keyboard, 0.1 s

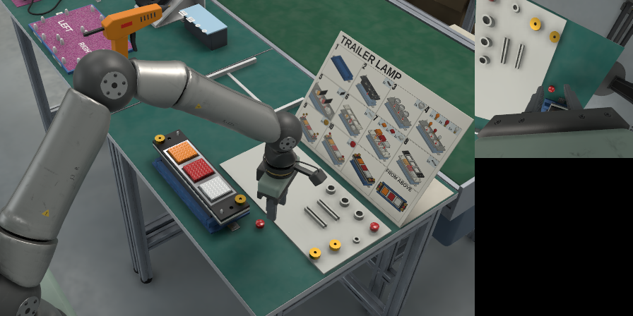R 93 983 840, 0 100 0, -46 0 -89, 40. Base. Camera 1089, 1 70 71, 100 -1 0

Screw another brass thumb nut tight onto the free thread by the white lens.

> d9 f2 s5 q9
